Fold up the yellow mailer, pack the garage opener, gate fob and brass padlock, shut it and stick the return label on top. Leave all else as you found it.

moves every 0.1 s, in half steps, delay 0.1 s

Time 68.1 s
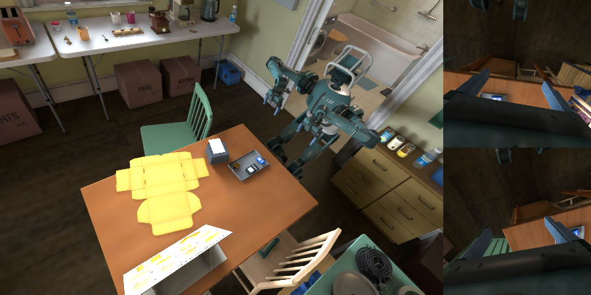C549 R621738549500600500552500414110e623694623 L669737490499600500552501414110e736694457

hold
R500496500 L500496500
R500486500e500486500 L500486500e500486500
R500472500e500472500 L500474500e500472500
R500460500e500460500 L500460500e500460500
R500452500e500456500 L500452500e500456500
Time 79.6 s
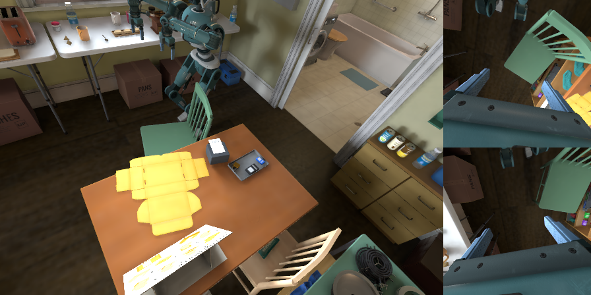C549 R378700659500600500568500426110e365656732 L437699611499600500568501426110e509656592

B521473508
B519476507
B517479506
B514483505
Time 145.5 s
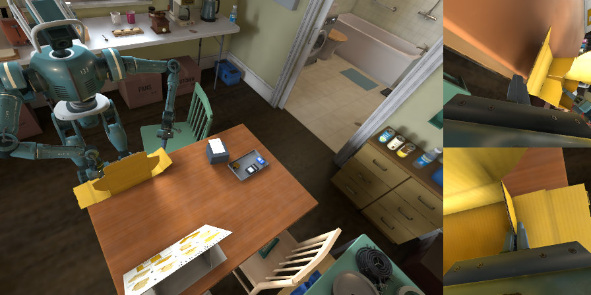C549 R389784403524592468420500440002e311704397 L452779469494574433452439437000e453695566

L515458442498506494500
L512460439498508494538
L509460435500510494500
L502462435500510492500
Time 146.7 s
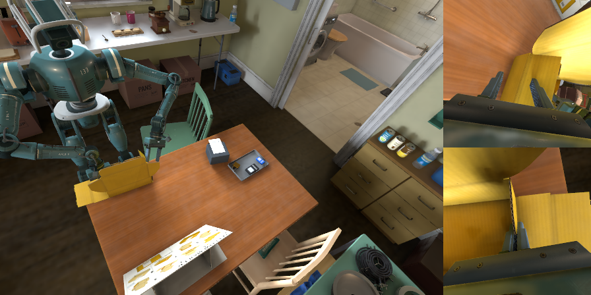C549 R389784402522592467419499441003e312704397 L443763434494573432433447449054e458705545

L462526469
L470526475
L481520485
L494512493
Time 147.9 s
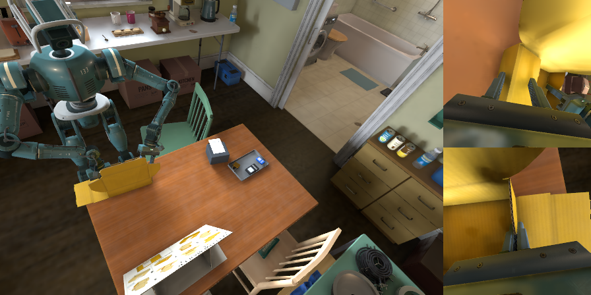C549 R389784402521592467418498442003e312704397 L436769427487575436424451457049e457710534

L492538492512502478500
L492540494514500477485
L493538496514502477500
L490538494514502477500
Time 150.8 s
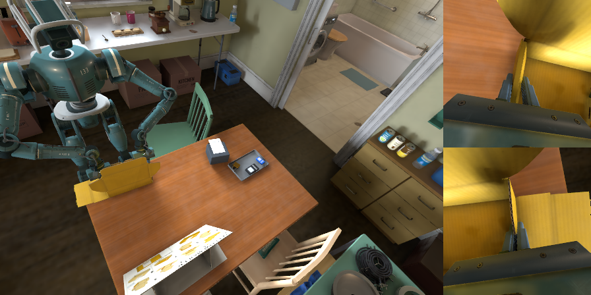C549 R389784402522592467419499442003e312704397 L438777428522586453412497452020e455714521

hold
hold
hold
hold
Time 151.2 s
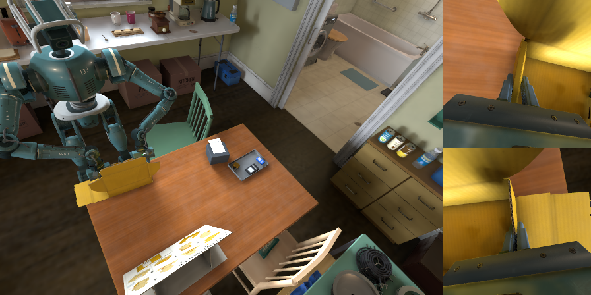C549 R389784402522592467419499441003e312704397 L438777428523586454412497452018e455714520

L505506503509500493516
L502506501509500489500
L495504495507502488500
L492502494506502490500
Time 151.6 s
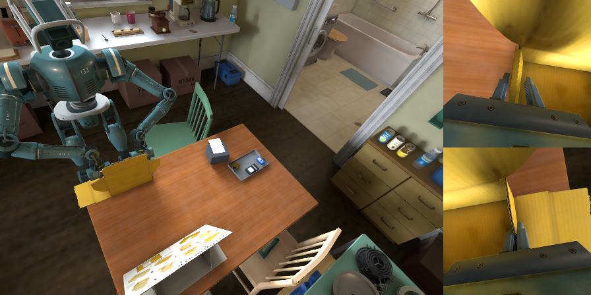C549 R390784403523592468420500440003e312704397 L438777428526586457412503452034e454714519

L495506497505500495500
L499512498503500497497
L499518498
L497522497
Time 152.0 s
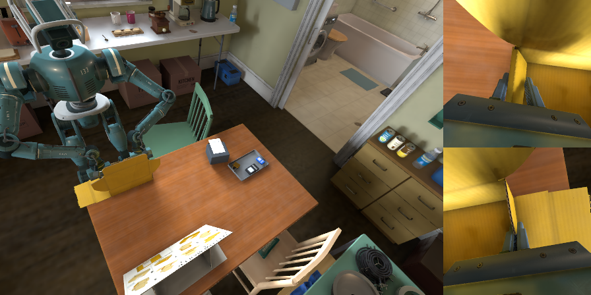C549 R390784403523592468419499441002e312704397 L438778428530586459413508452033e453715516

L495522497
L496524499501502504490
L498520501501502504490
L498520501502502501490
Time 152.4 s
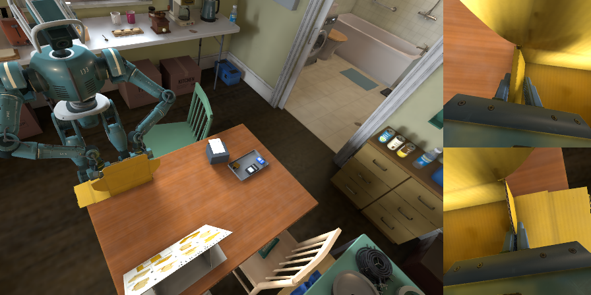C549 R390784403523592467419499441002e312704397 L438779428530586458412507452026e453715516

L502518501503500503500
L505518503501500504490
L505518503500500506490
L503518503500500506490
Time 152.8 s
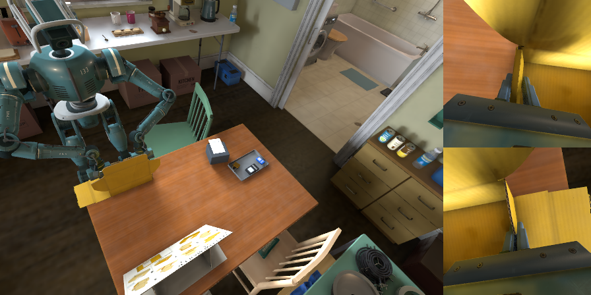C549 R390784403523592467419499441002e312704397 L439779428528586457412505453020e454715518

L502518501500500506490
L500518500500500506492
L498518499499500504494
L496518499501502504494
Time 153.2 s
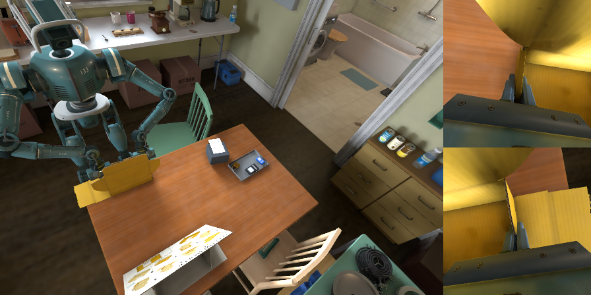C549 R390784403523592467419499441002e312704397 L440779429526586456413501451011e454715520

L496518499501504504495
L496518499501504504495
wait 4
L498518499501502504510
L502520499501498504505
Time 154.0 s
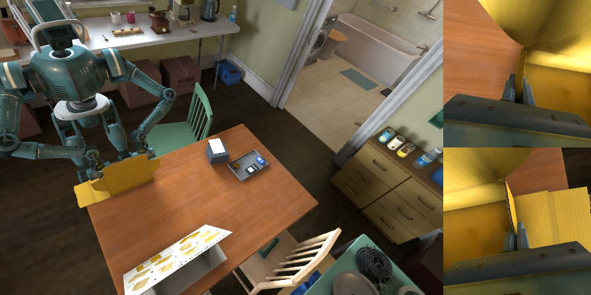C549 R390784403523592467419499441002e312704397 L440779429527586456413501450011e454715520

L506512498501494504500
L510510497501492502500
L507508496498494501500
L505510496
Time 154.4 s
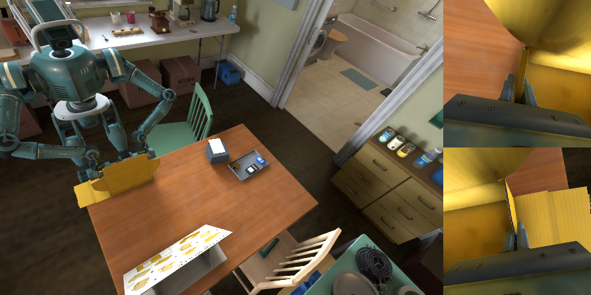C549 R390784403523592468419499441002e312704397 L440780429526587458415500447016e454716519

L505516496497498497500
L505524496495498495500
L505530496493498496500
L507538496493498496500
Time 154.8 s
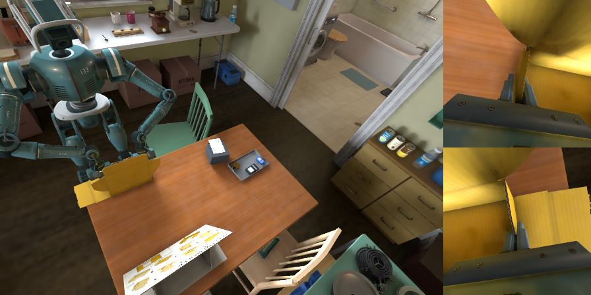C549 R390784403523592468419499441002e312704397 L440781428527586457415500447016e453716519

L508538498494498493500
L508538498
hold
hold
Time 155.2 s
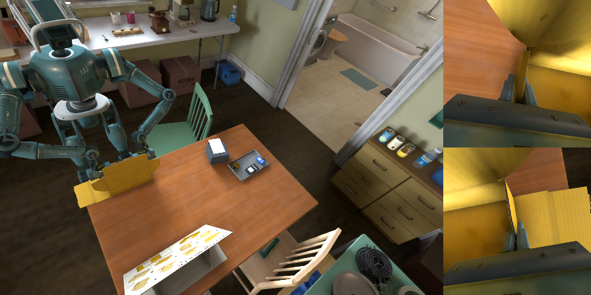C549 R390784403523592468419499441002e312704397 L440781428527586456415499447016e453716519

L508530498494498493485
L508524498496498495500
L506518498499498496500
L506512500499498498500
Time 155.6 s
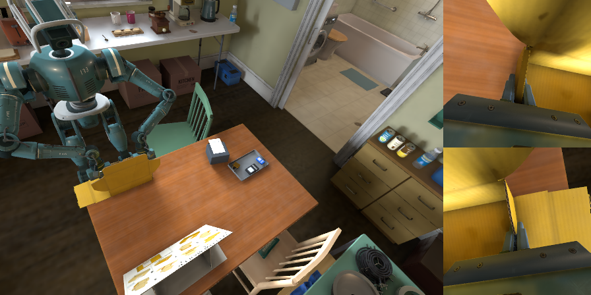C549 R390784403523592468419499441002e312704397 L440781429526587457415499447011e454716519

hold
hold
hold
R496516501502500499527 L506516498496498499500
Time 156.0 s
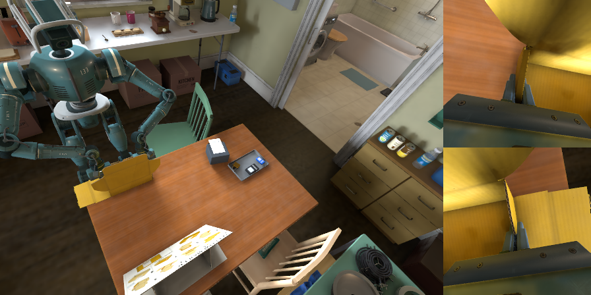C549 R390784403523592468419499441002e312704397 L440781429527587458415501447009e453716519

R498510501502504499500 L505524496495498497500
R500502500504508499500 L507530496493498498500
R508492506504508499500 L507534496491498496500
R499472504 L507536496
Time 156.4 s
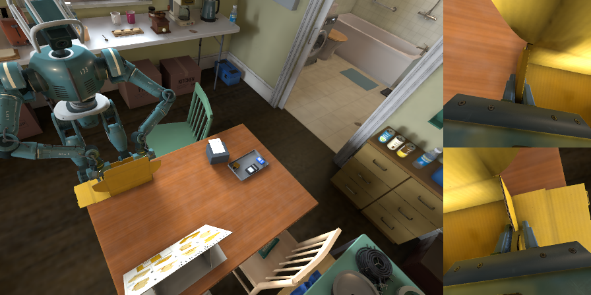C549 R389784403522592468417500445027e312704397 L440781429527587458415500447009e453716519

R489450513
R476428519501502498500
R467418522503502495470
R444436507507502481500 L506534498493498496500
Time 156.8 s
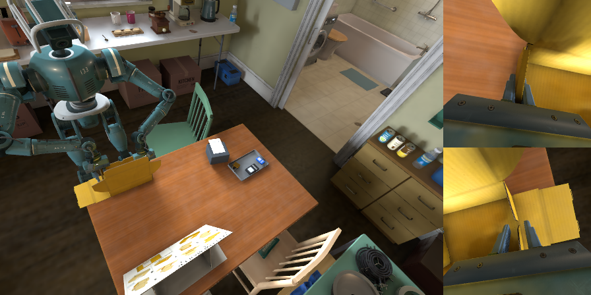C549 R386771406522592467416501446029e309700395 L440781429527587458415500447009e453716519

R423464493514502467500 L506532498495498497500
R406498477516502462500 L506530498496498499500
R400522468515502465500 L506528498498498501500
R398542464512502470500
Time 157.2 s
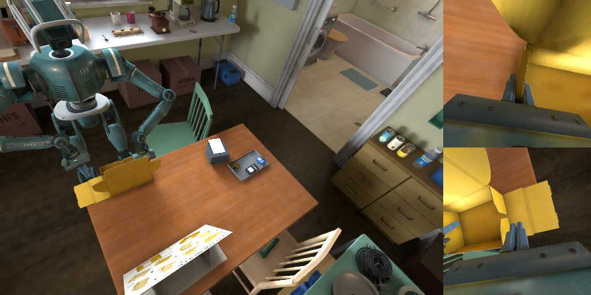C549 R369765404542587475418525449000e283697392 L440781429527587458415500447009e453716519

R398552462509500474500 L504526499
R400556464508500477500
R407558466508502477500
R441568475507502481500
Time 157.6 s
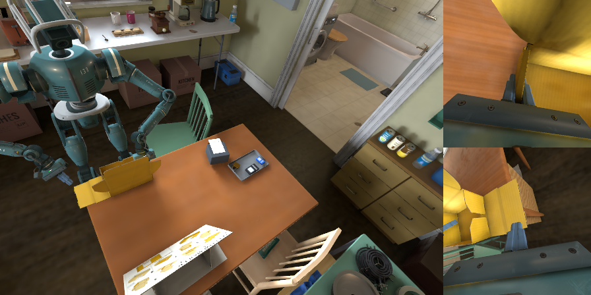C549 R347775397558579480424543452000e252698402 L440781428527587458415501447009e453716518

R475580486506500486500
R505574496504500491500
R513558501503500495500
R511534501
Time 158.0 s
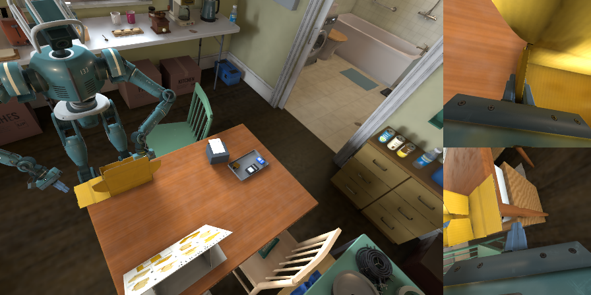C549 R342790395565574483428552454000e246703407 L440781428527587458415501447009e453716518

hold
R504502499
hold
R504502501
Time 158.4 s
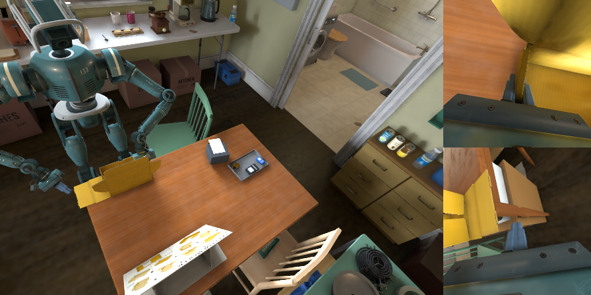C549 R343793396566574483429553454000e248706407 L440781428527587458415501447009e453716518

R517500510
R532496518
R535480519
R527462513
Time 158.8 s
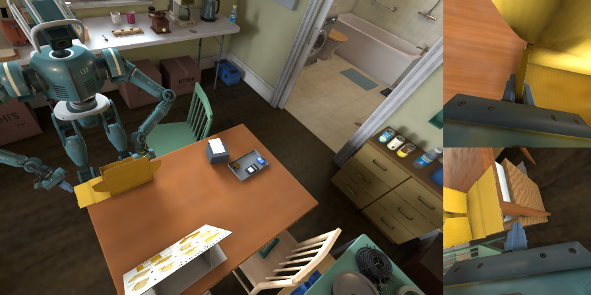C549 R347792398566574483429553454000e249708406 L440781428527587458415501447009e453716518

R521452500500502500500
R524450491
R536460473
R544472458501498498510
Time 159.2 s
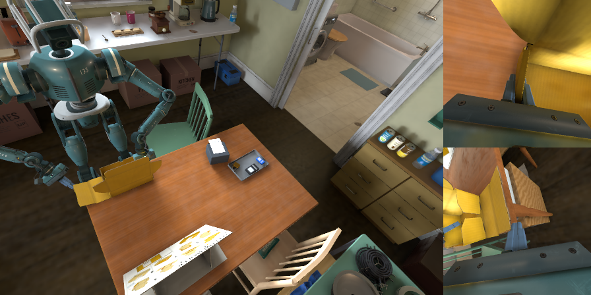C549 R351782398565574482428552455000e250704405 L441781428528587459416501445009e453716518

R548480449502498499507
R550478449500498500515e548476470
R553472454e548476472
R551466461499500498535e541472476
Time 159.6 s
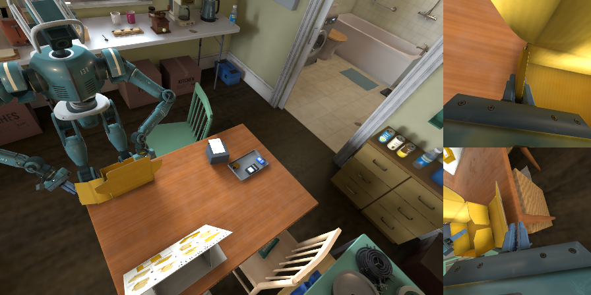C549 R360777388565574483428553454009e257700399 L442781428529587460419501442009e453716518

R553458475e540478480
R553452489500502500500 L490526501
R555456510
R558462521500500500520
